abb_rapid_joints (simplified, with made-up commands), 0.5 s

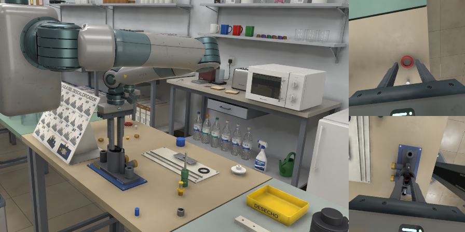R joints 89 15 -115 133 -108 73 30, 361 -33 121, -1 0 -100, -100 0 1, 25. L joints 77 34 -106 42 -80 67 -82, 749 442 34, -1 0 -100, 100 0 -1, 61. Torso joints 858. Base. Camera -276 -1027 590, 66 70 -28, 74 -67 5
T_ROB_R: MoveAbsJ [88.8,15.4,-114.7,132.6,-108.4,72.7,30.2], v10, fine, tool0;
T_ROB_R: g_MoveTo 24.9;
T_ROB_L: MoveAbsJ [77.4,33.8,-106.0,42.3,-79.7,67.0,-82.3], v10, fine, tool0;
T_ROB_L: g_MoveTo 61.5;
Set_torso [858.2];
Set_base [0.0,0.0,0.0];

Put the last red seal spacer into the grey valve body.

T_ROB_R: MoveAbsJ [88.1,15.4,-115.1,132.3,-109.3,72.6,30.3], v20, fine, tool0;
T_ROB_R: g_MoveTo 19.9;
T_ROB_L: MoveAbsJ [75.6,32.3,-105.5,38.7,-79.3,66.1,-84.4], v40, fine, tool0;
Set_base [0.1,-0.1,0.0];
